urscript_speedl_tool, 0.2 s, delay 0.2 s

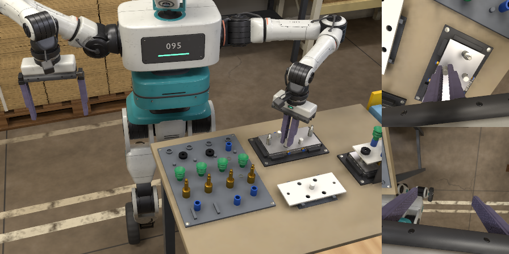R -353 736 950, 0 100 0, -99 0 -17, 128. L 328 941 1073, 0 100 0, -76 0 65, 12. Base. Camera 991, 1 64 77, 100 -1 0

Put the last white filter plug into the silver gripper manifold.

speedl(in_tool([0.000, 0.000, 0.000, 0.00, 0.00, 0.00]), a=5) # right
rq_move(0) # right
speedl(in_tool([0.000, 0.000, 0.019, 0.00, 0.00, 0.00]), a=5) # left
rq_move(255) # left
set_base([0.000, 0.000, 0.00])
